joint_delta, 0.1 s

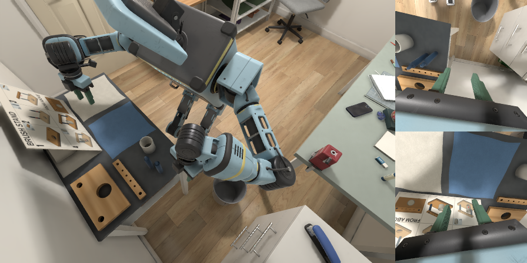R joints 100 55 -42 127 88 -115 54, 435 -270 943, 15 3 -99, -20 98 0, 50. L joints 103 56 -47 127 -90 112 -126, 434 267 939, 14 -3 -99, 20 98 0, 50. Torso joints 318. Base. Camera 570 401 1567, -41 -27 -87, -59 81 3

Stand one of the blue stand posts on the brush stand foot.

R501498499499500498501500 L499502501501500498499500 B508497465
